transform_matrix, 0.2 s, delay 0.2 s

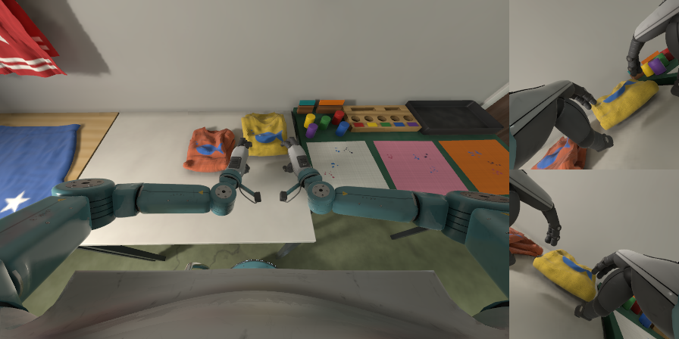R 516 -111 849, 61 22 -76, 77 5 64, 70, tips 15 5 125, 21 89 126, 4 89 125. L 513 24 848, 62 -21 -76, -77 4 -64, 69, tips 15 -5 124, 21 -89 125, 4 -89 125. Base. Head 0 57. Camera 139 0 1345, 54 0 -84, 0 -100 0
right matrix: -0.178 0.770 0.613 0.516 0.975 0.053 0.217 -0.111 0.135 0.636 -0.760 0.849; gripper: 0.070; thumb: 0.015 0.005 0.125; index: 0.021 0.089 0.126; middle: 0.004 0.089 0.125
left matrix: -0.163 -0.770 0.617 0.513 -0.977 0.036 -0.212 0.024 0.141 -0.637 -0.758 0.848; gripper: 0.069; thumb: 0.015 -0.005 0.124; index: 0.021 -0.089 0.125; middle: 0.004 -0.089 0.125
base: 0.000 0.000 0.000
head: 0.000 1.000

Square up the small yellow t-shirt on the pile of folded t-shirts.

right matrix: -0.183 0.716 0.674 0.542 0.974 0.037 0.225 -0.120 0.137 0.697 -0.704 0.826; thumb: 0.015 0.004 0.125
left matrix: -0.166 -0.719 0.675 0.540 -0.976 0.022 -0.216 0.013 0.140 -0.695 -0.705 0.826; gripper: 0.070; thumb: 0.015 -0.004 0.124
head: -0.003 1.000
